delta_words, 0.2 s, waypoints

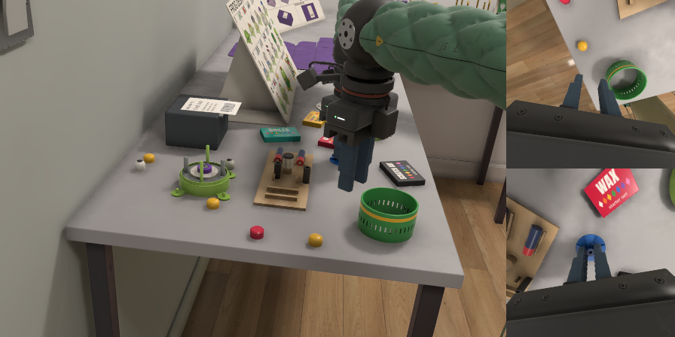R 200 454 993, 0 100 0, 79 0 62, 13. L 159 357 692, 0 100 0, 67 0 75, 27. Camera 474, 2 45 89, 100 -4 0

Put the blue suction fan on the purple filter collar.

R left 1 up 10 tipaway 0 close 12 L right 0 tipaway 0
